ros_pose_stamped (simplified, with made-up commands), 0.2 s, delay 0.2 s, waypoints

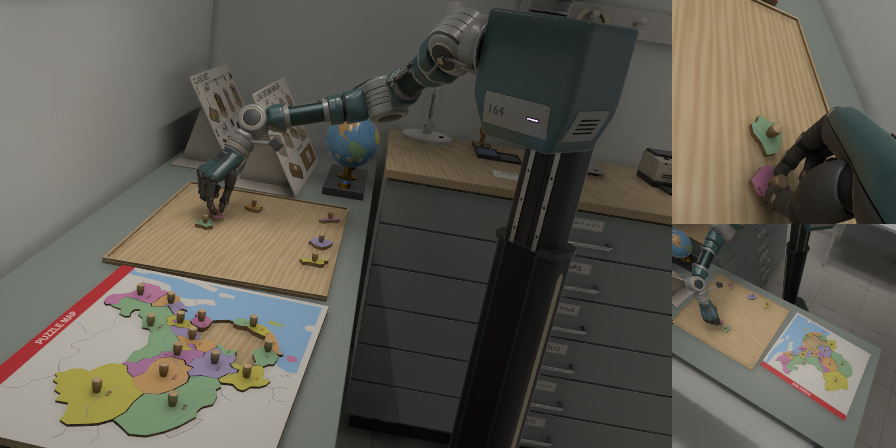R 299 -599 37, 0 0 -100, 98 17 0, 1, tips 15 36 125, 16 59 125, 6 44 72, -9 40 63, -21 39 57. Base. Camera 1080 677 564, -63 -70 -33, -76 63 14
pose: {position: {x: 0.2994, y: -0.5989, z: 0.0374}, orientation: {x: -0.643, y: -0.766, z: -0.001, w: 0.001}}
gripper: {position: 0.0006}
thumb: {thumb_x: 0.0153, thumb_y: 0.0360, thumb_z: 0.1245}
index: {index_x: 0.0158, index_y: 0.0592, index_z: 0.1252}
middle: {middle_x: 0.0060, middle_y: 0.0438, middle_z: 0.0719}
ring: {ring_x: -0.0095, ring_y: 0.0405, ring_z: 0.0631}
little: {little_x: -0.0209, little_y: 0.0390, little_z: 0.0569}
base: {forward: 0.0000, left: 0.0000, turn_left: 0.000}

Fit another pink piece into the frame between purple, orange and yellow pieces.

pose: {position: {x: 0.3028, y: -0.5928, z: 0.0719}, orientation: {x: -0.643, y: -0.766, z: 0.001, w: -0.004}}
gripper: {position: 0.0000}
thumb: {thumb_x: 0.0162, thumb_y: 0.0432, thumb_z: 0.1223}
index: {index_x: 0.0168, index_y: 0.0528, index_z: 0.1230}
middle: {middle_x: 0.0060, middle_y: 0.0440, middle_z: 0.0673}
ring: {ring_x: -0.0096, ring_y: 0.0405, ring_z: 0.0584}
little: {little_x: -0.0209, little_y: 0.0396, little_z: 0.0534}
base: {forward: 0.0007, left: 0.0007, turn_left: 0.000}
